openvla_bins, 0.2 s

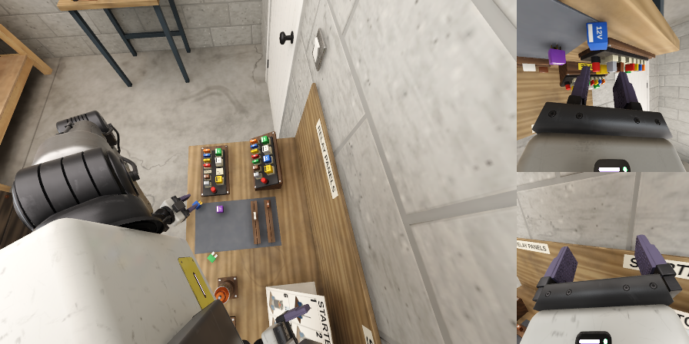R 117 341 419, 83 -52 -20, 38 79 -48, 94. L -279 125 837, 49 -30 82, -63 -77 9, 39. Base. Head 56 69. Camera 907, 0 -36 -93

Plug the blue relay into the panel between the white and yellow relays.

128 128 128 128 128 128 255 125 137 135 112 144 105 106 128 128 128 128 128
